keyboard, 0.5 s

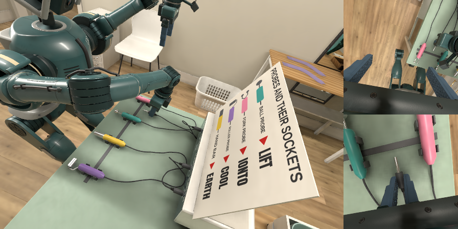R 25 553 549, -19 98 6, 31 1 95, 14. L 35 294 737, 0 100 0, -22 0 -98, 110. Base. Camera 572, 14 70 70, 98 -20 0

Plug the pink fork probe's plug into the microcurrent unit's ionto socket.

R> d8 r51 s23 q31 x14
